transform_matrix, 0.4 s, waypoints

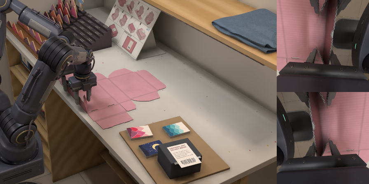R 385 -65 40, 0 10 -99, 100 -1 0, 43. L 387 60 40, 0 -10 -99, -100 1 0, 43. Base. Camera -262 -1525 1043, 46 72 -52, 85 -53 2
right matrix: 0.013 1.000 0.002 0.385 0.995 -0.013 0.103 -0.065 0.103 0.001 -0.995 0.040; gripper: 0.043
left matrix: -0.008 -1.000 -0.001 0.387 -0.995 0.008 -0.103 0.060 0.103 0.000 -0.995 0.040; gripper: 0.043
base: 0.000 0.000 0.000

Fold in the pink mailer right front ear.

right matrix: 0.013 1.000 0.002 0.393 0.995 -0.013 0.103 -0.106 0.104 0.001 -0.995 0.040; gripper: 0.074
left matrix: -0.007 -1.000 -0.002 0.395 -0.995 0.008 -0.103 0.102 0.103 0.001 -0.995 0.040; gripper: 0.074
